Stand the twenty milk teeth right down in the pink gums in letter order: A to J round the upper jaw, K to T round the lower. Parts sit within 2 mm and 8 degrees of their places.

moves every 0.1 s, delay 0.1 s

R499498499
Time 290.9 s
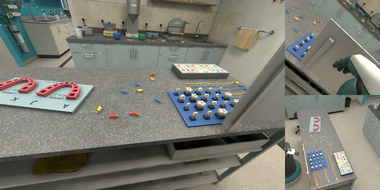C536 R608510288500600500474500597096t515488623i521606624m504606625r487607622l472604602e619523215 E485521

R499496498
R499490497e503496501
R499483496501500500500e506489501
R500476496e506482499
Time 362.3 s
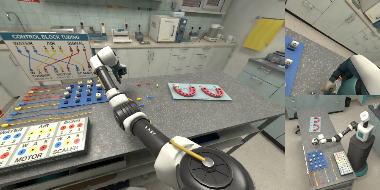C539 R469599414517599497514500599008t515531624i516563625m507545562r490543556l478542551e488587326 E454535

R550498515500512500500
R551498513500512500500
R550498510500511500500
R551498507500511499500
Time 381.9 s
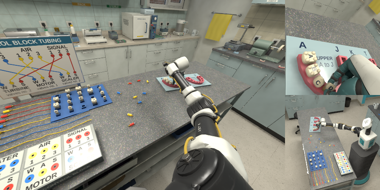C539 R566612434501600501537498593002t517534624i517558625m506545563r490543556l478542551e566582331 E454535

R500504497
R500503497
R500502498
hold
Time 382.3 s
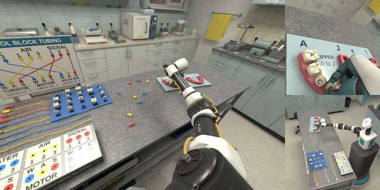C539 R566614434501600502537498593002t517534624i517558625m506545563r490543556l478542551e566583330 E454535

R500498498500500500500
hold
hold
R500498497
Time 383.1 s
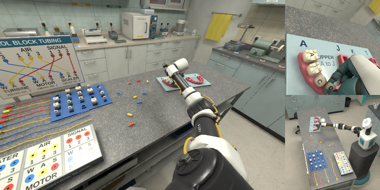C539 R566614434501600502537498593002t517534624i517558625m506545563r490543556l478542551e566583330 E454535

R500494497t500499500i500501500
R500491497t500497500i500503500
R499485497t500495500i500505500
R496480497500500501500t500488500i500513500m500500503r500500503l500500502
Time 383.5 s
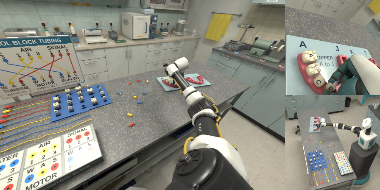C539 R566612434501600502537498593006t517531624i516561626m506545563r490543556l478542551e567582330 E454535

R490479495500499501500t499491500i499511500m500499507r500500504l501498505
R482482493500497501500m500499504r500499504l501497506
R471482490500495501500m500500506r500498506l500499503
R461482488501493502500m500500505l500500502
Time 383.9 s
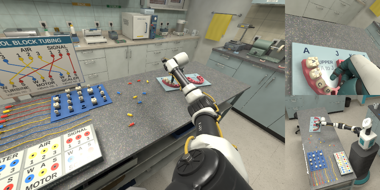C539 R560604432500600502534498594021t516522624i515572626m506544568r490542561l479540556e566580331 E454535

R454484486501492502500t499500500r500500502l500500502
R452487485500492502500m500499503r500500502
R450488485500492503500
R450489486500492503500l501500501
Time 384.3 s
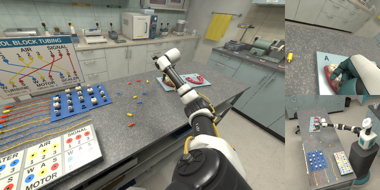C539 R540598427497600503523498597021t515522624i515572626m506544574r490541564l478540558e564583332 E454535

R450490486500492502500r500499501
R449490486500491502500l501500501
R449491486500491503500l500499501
R450492486500492503500
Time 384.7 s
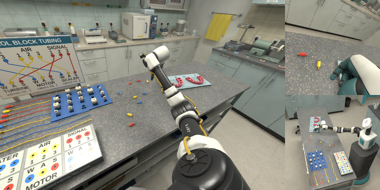C539 R518595421493600502511498599021t515522624i515572626m507543574r490540566l479540559e550590334 E454535

R450494485500492502500
R449495485500491502500
R449496486500491503500
R450497486499492503500
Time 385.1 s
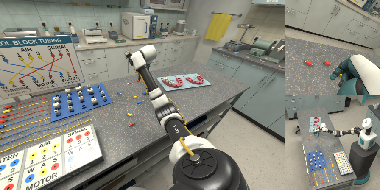C539 R496593416489599501498499600021t515522624i515572626m507543574r490540566l478539560e533595334 E454535

R449499486499492502500
R449500486500492502500
R449502486500491503500
R450503486500491503500
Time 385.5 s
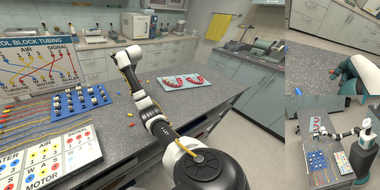C539 R474593410485599499486499599021t515522624i515572626m507543574r490540566l478539560e514597332 E454535

R449504486500492502500
R449505486499492502500
R449506486499491503500
R450507486500492503500
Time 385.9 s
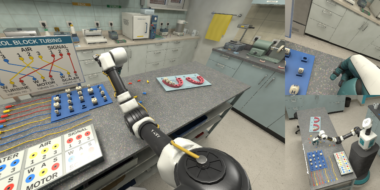C539 R451596405483598495473500596021t515522624i515572626m507543574r490540566l478539560e499596327 E454535

R450508486500492502500
R451509486499492502500
R451509487499492503500
R451509487499492503500
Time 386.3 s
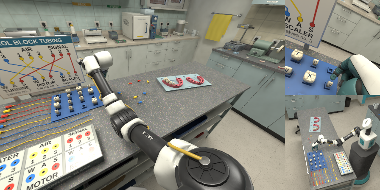C539 R429601399480598491461500592021t515522624i515572626m507543574r490540566l478539560e486593321 E454535

R455509487500493502500
R460508488500493502500
R468508490499494502500
R476506493500496502500
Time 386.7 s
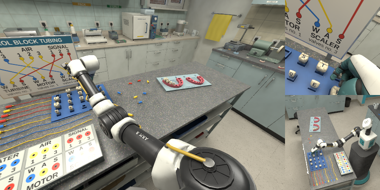C539 R411605394479597488451500587021t515522624i515572626m507543574r490540566l478539560e477587317 E454535

R485505495500498501500
R491503497
R496500498
R499499498
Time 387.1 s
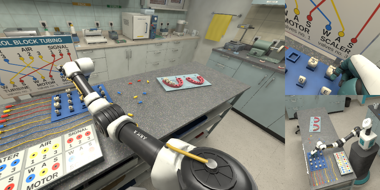C539 R404608393478597486449500586021t515522624i515572626m507543574r490540566l478539560e474583316 E454535

hold
hold
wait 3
R500498499
hold
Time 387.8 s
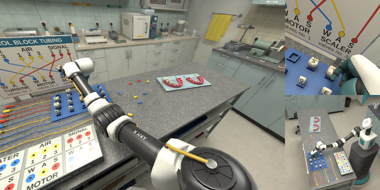C539 R404608393478597487449500586021t515522624i515572626m507543574r490540566l478539560e474583316 E454535

hold
hold
R501510499t500504500i500494500
R501520499
R500519499t500504500i500494499
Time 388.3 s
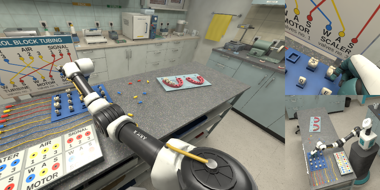C539 R404610393478597487449500586020t515523624i515572626m507543574r490540566l478539560e474583316 E454535

R500509499t500504500i500494499
R500503498i500495500
Rt500503500
R500498498t500504500i500496500
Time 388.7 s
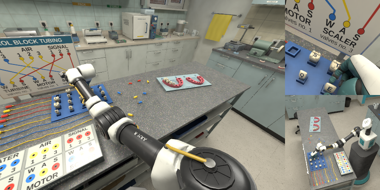C539 R404616393478597486449500586010t515528624i515563625m507543574r490540566l478539560e474585316 E454535

Rt500504500i500495500
Rt500504500i501495500
Rt500499500i500499500
Rt500505499i501495498m500500499r500500499l501500499
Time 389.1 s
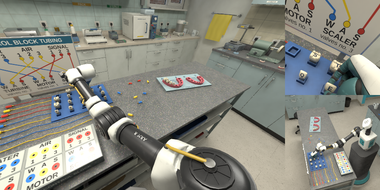C539 R404616393478597487449500586006t515531624i516560626m507543574r490540566l478539560e474585316 E454535

Rt501512497i502489496m500500497r500500497l501501497
Rt501517495i502486495
Rm500500497r500500497
R501497498t502516495i502485495m500500497r500500497l501500498
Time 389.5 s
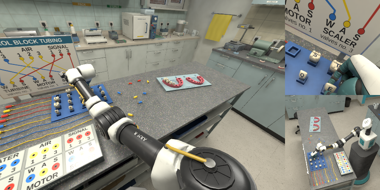C539 R404616393478597487449500586004t515532624i516559625m507543571r490540563l479540557e474586316 E454535

R501491498m500500497l500500498
R501484499m500500497r500500497l500500498
R501475499m500500497r500500497l500500498
R503471500
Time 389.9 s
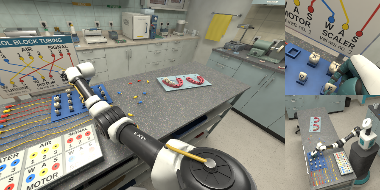C539 R404613393478597487449500586004t515532624i516558625m507543568r490540561l479540555e474585316 E454535

R509472503m500500497r500501497l500501498
R517477506500501500500
R527483512500502500500
R537489517500503500500m500501498r500501499l500501499
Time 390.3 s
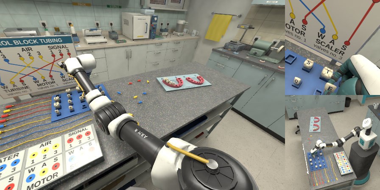C539 R408602395478597487449500586004t515532624i516558625m507544565r490541558l478541552e475582318 E454535

R544494520500504500500
R548496522500505500500
R549496522500505500500m500501499r500501499
R550496521500504500500
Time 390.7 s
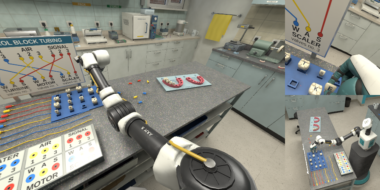C539 R429600406477597489455500590004t515532624i516558625m507545563r490541557l478542552e488587326 E454535

R551496521500504500500
R551497520500505500500
R551497519500505500500
R552497518500505500500
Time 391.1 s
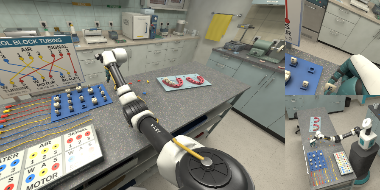C539 R451599415476597490462500592005t515532624i516558625m507546563r490542556l478542551e502589332 E454535

R552498516500504500500
R553498515500504499500
R552498514500505499500
R553498513500505500500
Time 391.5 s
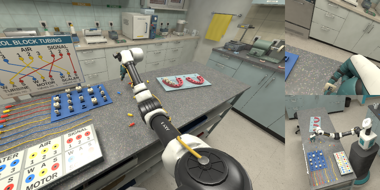C539 R471599422476597491467500594005t515532624i516558625m507546563r490542556l478542551e514589336 E454535

R554498511500505500500
R554498510500505500500
R554499509500505500500
R555499507500505500500
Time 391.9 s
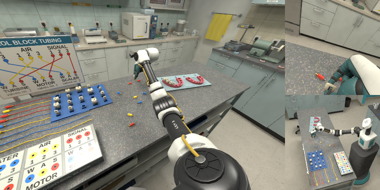C539 R494599428475597493474500597005t515532624i516558625m507546563r490542556l478542551e531588338 E454535

R555499505501504500500
R555500504501504500500
R554500503500505500500
R555500502500505500500
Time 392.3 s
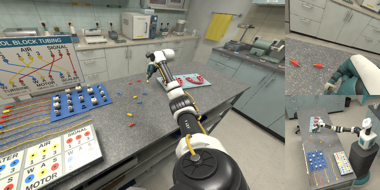C539 R518600432475597495481500598005t515532624i516558625m507546563r490542556l478542551e550584336 E454535

R555500500500505500500
R555500499500505500500
R555500499501504500500
R554501498501504500500
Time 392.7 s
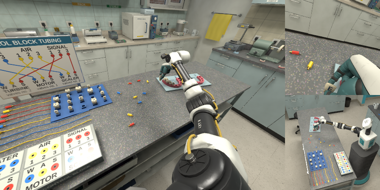C539 R542601433474597497488500599005t515532624i516558625m507546563r490542556l478542551e566576333 E454535

R550500497500504500500
R545500497500504500500
R536500497500503500500
R526500496500503499500
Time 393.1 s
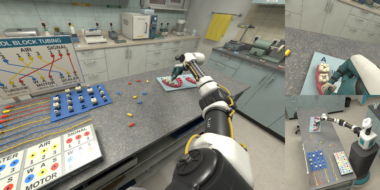C539 R566602434474596499495500600005t515532624i516558625m507546563r490542556l478542551e574567330 E454535

R516500496
R510499496
hold
hold
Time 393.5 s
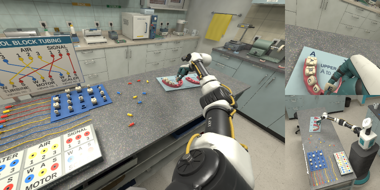C539 R572602434474597499497500600005t515532624i516558625m507546563r490542556l478542551e574567330 E454535

hold
hold
Rt503516495r499501500l500500499
R499500496
R499503496
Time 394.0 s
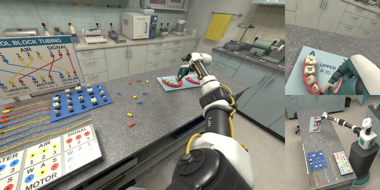C539 R572603434475597499497500600005t516532624i516558625m507546563r490543556l478542551e574567330 E454535

R500504496500501501500
R500504496
R499503496
R499503496
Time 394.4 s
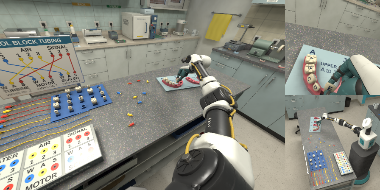C539 R572605434474596499497500600005t516532624i516558625m507546563r490543556l478542551e575568330 E454535

R499504496
R499504496499500500500
R499504496
R498504496
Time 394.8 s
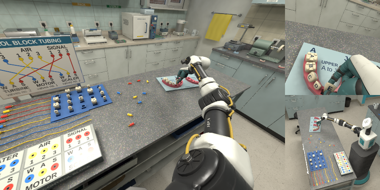C539 R572607434473596498497501600005t516532624i516558625m507546563r490543556l478542551e574569330 E454535

R499504495
R500503496
R500503496
R499504496
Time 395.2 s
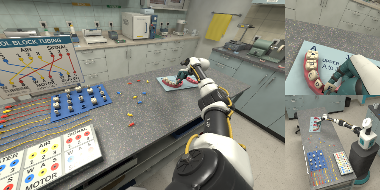C539 R572610433473596498497501600005t516532624i516558625m507546563r490543556l478542551e573570330 E454535

R499503496
R499503496
R499504496
R499504496
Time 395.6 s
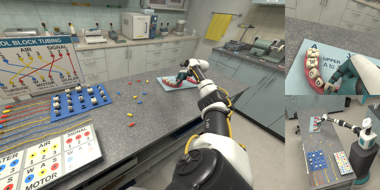C539 R572612433474596498497501600005t516532624i516558625m507546563r490543556l478542551e573570330 E454535

R499504496
R500504496
hold
R499501496
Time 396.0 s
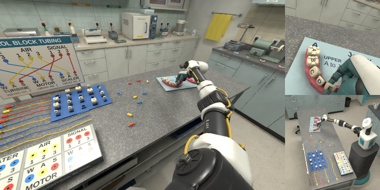C539 R572614434473596498497501600005t516532624i516558625m507546563r490543556l478542551e573571330 E454535

R499498497500500500500
hold
hold
hold
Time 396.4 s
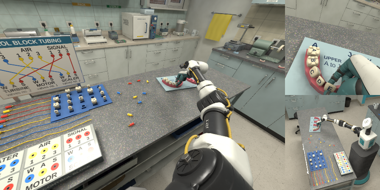C539 R572614434473596498497501600005t516532624i516558625m507546563r490543556l478542551e573571330 E454535

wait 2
Rt501509497i502492497
R500497496t500501500i500499500
R499495496t500498500i500502500
R499491496t500496500i499504500
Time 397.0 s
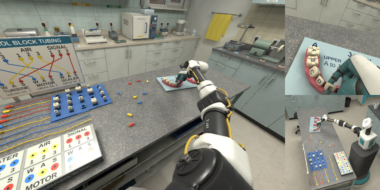C539 R572614433473596498497501600006t516531624i516559626m507546563r490543556l478542551e573571330 E454535

R498485496t500491500i499510500m500500502r500499502l500499501
R495480496t500489500i499513500m500498504r500497503l501499503
R488479496500499499500t499494500i499509500m500498508r500498506l501498506
R480482495500498499500m500499504r500500504
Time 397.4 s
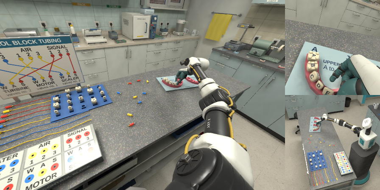C539 R570607433474597498497501600022t516521625i515571626m507544567r490540559l478540553e574569330 E454535

R467487494501497498500m499500506r500500503l500499503
R457491493501497497500t500501500m499500505r500500502l500500502
R451494492500496498500m500499503r500500502
R447496493500495498500m500500502r500500502l501500502
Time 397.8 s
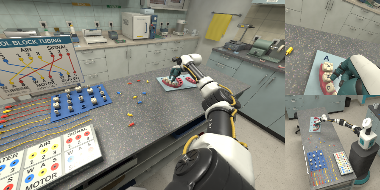C539 R556604432477597498493501600021t515521624i515572626m506543573r490541563l478539557e576568328 E454535

R444497493501495497500r500500502
R444497492501496497500l501500502
R446497491500496497500r500500502
R446497491500495497500
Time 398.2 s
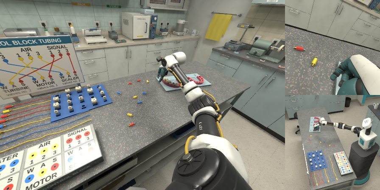C539 R533603430482598497486500599021t515522624i515572626m506543574r490541565l479539559e567579331 E454535

R446497490501495497500
R446498489501495497500
R447498487501495497500
R447498486501495497500
